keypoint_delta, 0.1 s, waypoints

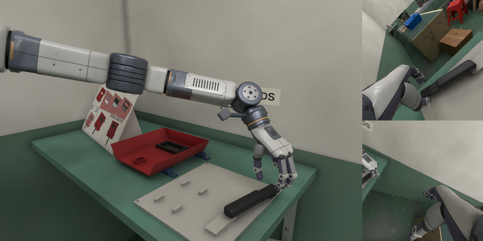R 233 13 183, 0 100 0, 89 0 45, 96, tips 15 -12 123, 21 106 124, 4 106 125, -13 107 122, -28 104 102. L 221 311 538, 0 100 0, -59 0 81, 42, tips 15 -18 124, 23 -75 125, 6 -76 125, -10 -40 66, -21 -39 60. Base. Camera 363, 0 27 96, 100 1 0

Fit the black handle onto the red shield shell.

R500500500 L500506500497500504502500497t500500500m500499501r500501500l500501500 B500500500
